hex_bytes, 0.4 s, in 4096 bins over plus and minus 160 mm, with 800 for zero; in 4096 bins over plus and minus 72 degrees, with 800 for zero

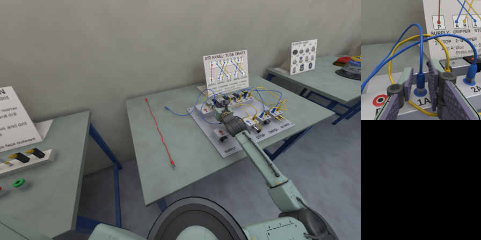R 215 449 607, -14 18 97, 99 0 14, 21. Base. Camera 1354, 0 69 72, 100 0 0

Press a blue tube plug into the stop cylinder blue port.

92B80260D7F368482AC78800800800
